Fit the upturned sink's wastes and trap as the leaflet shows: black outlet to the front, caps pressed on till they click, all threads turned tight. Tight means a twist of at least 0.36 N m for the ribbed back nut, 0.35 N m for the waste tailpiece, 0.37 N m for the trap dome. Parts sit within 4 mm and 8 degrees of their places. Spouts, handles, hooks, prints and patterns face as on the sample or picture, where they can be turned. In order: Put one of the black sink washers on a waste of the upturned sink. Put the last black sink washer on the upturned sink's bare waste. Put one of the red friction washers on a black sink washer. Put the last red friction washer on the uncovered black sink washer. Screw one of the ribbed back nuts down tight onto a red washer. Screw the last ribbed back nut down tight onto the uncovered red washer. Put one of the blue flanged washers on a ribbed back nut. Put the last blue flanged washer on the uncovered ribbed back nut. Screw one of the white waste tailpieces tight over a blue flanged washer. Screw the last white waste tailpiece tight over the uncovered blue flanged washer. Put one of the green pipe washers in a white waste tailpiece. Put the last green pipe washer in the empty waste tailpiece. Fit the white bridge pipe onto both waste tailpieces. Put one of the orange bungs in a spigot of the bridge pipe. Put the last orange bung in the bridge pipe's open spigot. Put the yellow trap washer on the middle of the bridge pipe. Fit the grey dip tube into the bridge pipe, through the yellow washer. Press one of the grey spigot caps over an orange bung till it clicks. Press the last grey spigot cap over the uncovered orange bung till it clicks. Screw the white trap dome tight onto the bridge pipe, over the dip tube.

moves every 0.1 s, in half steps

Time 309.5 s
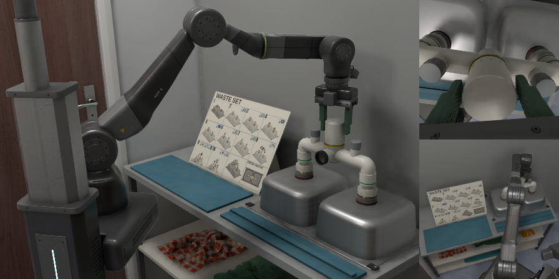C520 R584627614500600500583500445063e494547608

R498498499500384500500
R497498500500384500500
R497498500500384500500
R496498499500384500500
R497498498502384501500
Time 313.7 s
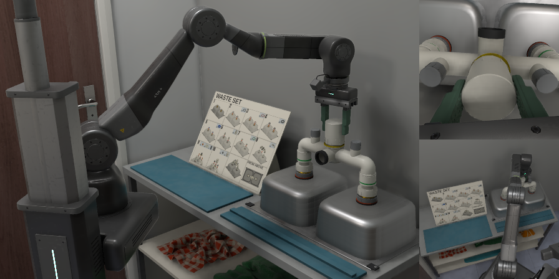C520 R584627614500600500437501578055e493547608

R497498500502616501500
R497498500502616501500
R497498500502616501500
R496500499503616500500
R496498499501616498500
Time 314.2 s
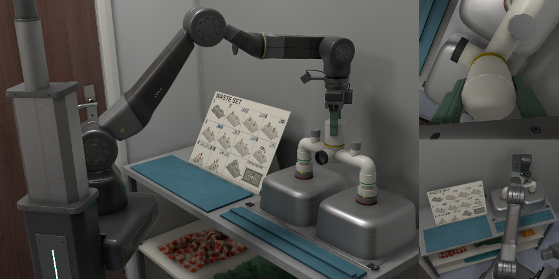C520 R584627614500600500542500591055e493547608

R497498500500616500500
R497500500502618501500
R497500500500618500500
R498498499500616500500
R498500499500616500500
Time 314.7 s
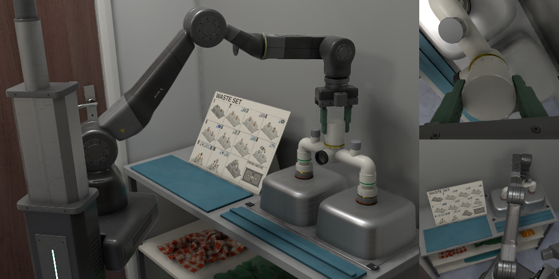C520 R584628614500600500600500501055e494547608

R498498499500616500500
R497498500500616500500
R497500500498616499500
R496500499500608500510
R497498498500568500508
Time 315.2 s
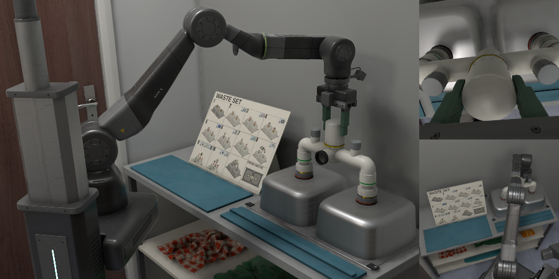C520 R584628614500600501552501414055e494547608

hold
hold
R497498500
hold
R497498500498492499500
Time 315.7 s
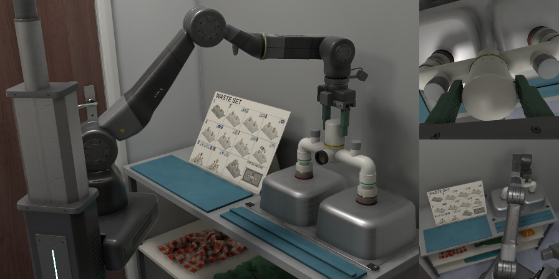C520 R584628614500600500549500413063e494547608

R498498499500450500500
R498498499500406500500
R498500499500388500500
R497498500500384500500
R497498500500384500500
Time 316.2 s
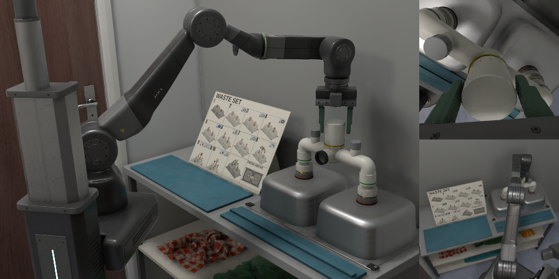C520 R584628614500600500599500486063e494547608

R497498500501384498500
R498498499500384500500
R498498499500384500500
R497500500500384500500
R496498499500384500500
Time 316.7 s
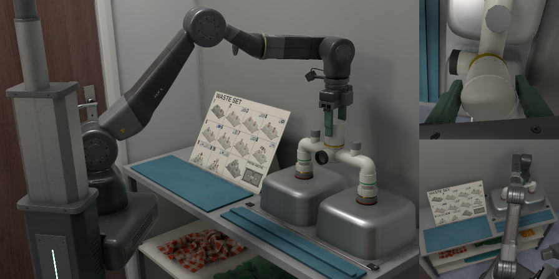C520 R584628614500600500556500583063e494547608

R497498500500384500500
R498498499500384500500
R498498499500384500500
R497498498500384500500
R496498499500384500500
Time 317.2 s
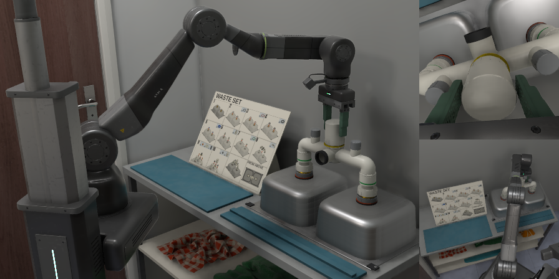C520 R584628614500600500450500586063e494547608

R497498500500384500500
R497498500500384500500
R498498499500384500500
R498498499500384500500
R498500499501384498500
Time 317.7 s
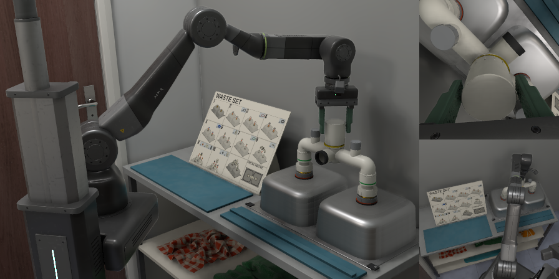C520 R584628614500600500400500492063e494547608

R497498500501384498500
R497498500500384500500
R497498500500382500500
R498498499500382500500
R497498498501384498500
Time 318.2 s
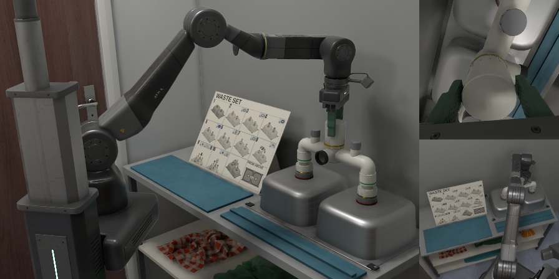C520 R584628614499600500464500407063e494547608

R498500499501392498479
R498498499500434500500
R497498500500478500500
hold
hold
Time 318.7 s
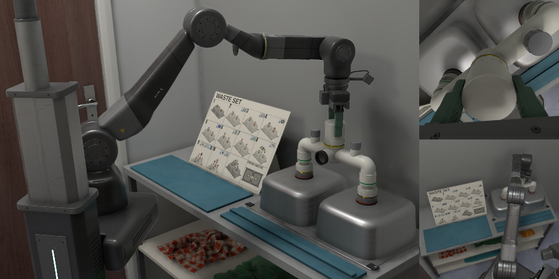C520 R584628614500600500504500400054e494547608

hold
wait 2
R497498500500550500500
R497498500500600500500
R497498500500614500500
R497498500500616500500
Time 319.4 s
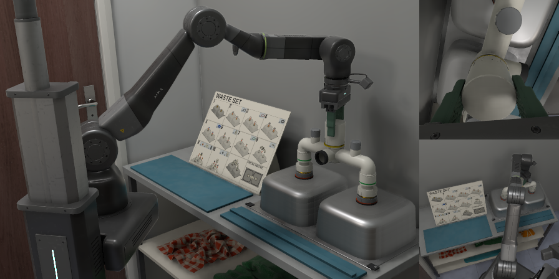C520 R584628614500600500438500422054e494547608

R497498500500616500500
R497498500500616500500
R497498500500618500500
R497498500500618500500
R497498500500616500500
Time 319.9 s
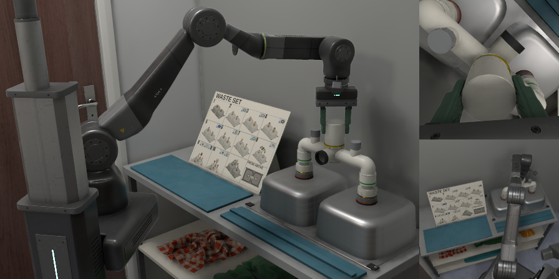C520 R584628614500600500402500522054e493547608

R497498500499616502500
R498498499500616500500
R497498498500616500500
R496498499500616500500
R497498500502616501500
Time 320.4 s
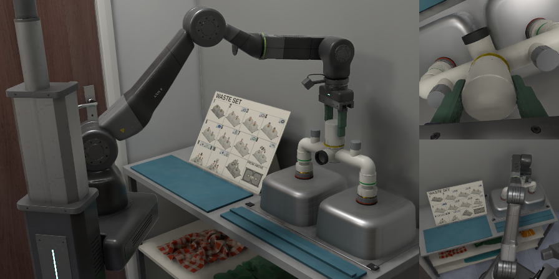C520 R584628614501600500477500597054e493547608

R497498500502616501500
R497498500502616501500
R496498499502618501500
R496498499502618501500
R498498499502616501500
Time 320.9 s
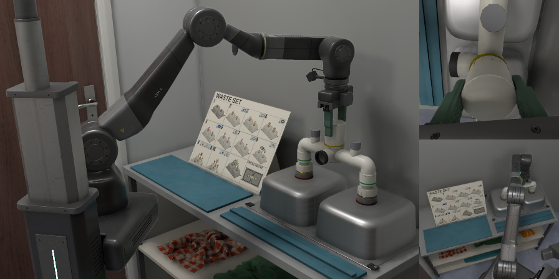C520 R584628614500600500578500563054e493547608

R498498499502616501500
R497498500500616500500
R496498499500616500500
R496498499501616498500
R497498498501616498500
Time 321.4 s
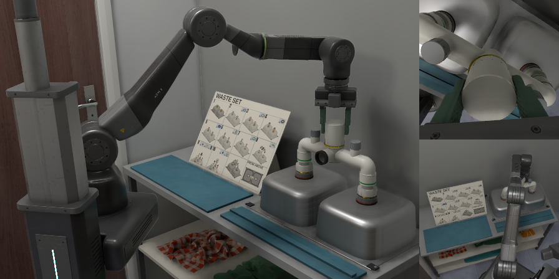C520 R584628614500600500591500458054e494547608

R498498499500618500500
R498498499500610500510
R497498500500566500509
R497498500500522500500
hold
